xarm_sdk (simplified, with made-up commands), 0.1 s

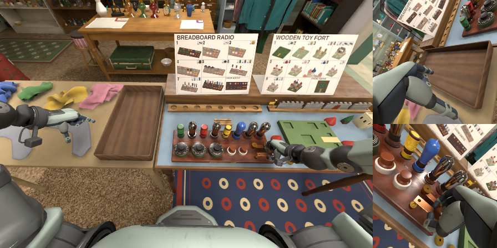R 392 -342 824, -3 12 -99, 100 0 -3, 6, tips 14 25 91, 15 49 92, 5 38 54, -8 36 48. L 402 387 975, 0 0 -100, -86 50 0, 61, tips 12 11 103, 13 -89 104, 5 -36 62, -9 -34 55. Base. Camera 125 9 1397, 59 1 -80, 2 -100 1
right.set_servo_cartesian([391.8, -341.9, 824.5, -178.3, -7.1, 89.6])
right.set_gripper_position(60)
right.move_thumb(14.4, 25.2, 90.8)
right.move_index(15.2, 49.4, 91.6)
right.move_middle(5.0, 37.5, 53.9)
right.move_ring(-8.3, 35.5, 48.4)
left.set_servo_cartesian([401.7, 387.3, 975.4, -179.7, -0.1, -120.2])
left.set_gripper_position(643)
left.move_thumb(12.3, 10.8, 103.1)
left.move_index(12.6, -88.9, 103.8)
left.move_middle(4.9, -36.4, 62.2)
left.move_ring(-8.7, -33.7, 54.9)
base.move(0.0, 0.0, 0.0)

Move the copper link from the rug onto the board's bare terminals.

right.set_servo_cartesian([391.6, -342.2, 813.6, -177.6, -10.0, 89.0])
right.set_gripper_position(0)
right.move_thumb(14.6, 29.6, 89.0)
right.move_index(15.8, 45.0, 89.5)
right.move_middle(5.0, 37.6, 53.9)
right.move_ring(-8.3, 35.3, 48.7)
left.set_servo_cartesian([401.7, 387.2, 975.4, -179.7, -0.1, -120.2])
left.set_gripper_position(647)
left.move_thumb(12.4, 10.8, 103.2)
left.move_index(12.6, -89.8, 103.7)
left.move_middle(4.9, -36.4, 62.3)
left.move_ring(-8.7, -33.7, 54.6)
base.move(0.0, -0.1, 0.0)
